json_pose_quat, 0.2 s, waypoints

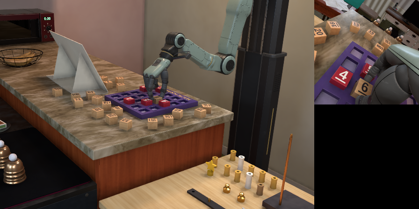R 605 19 53, 0 9 -100, 100 -1 0, 19, tips 19 31 149, 20 84 150, 8 54 78, -13 51 69. Base. Camera 1623 1278 585, -59 -73 -33, -78 62 4
{"arm": {"position": [0.605, 0.019, 0.053], "rotation": [0.030, -0.710, -0.703, -0.032], "gripper": 0.019, "thumb": [0.019, 0.031, 0.149], "index": [0.020, 0.084, 0.150], "middle": [0.008, 0.054, 0.078], "ring": [-0.013, 0.051, 0.069]}, "base": [0.000, 0.000, 0.000]}

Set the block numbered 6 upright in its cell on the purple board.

{"arm": {"position": [0.604, 0.019, 0.053], "gripper": 0.020, "thumb": [0.019, 0.030, 0.149], "middle": [0.008, 0.053, 0.078]}}
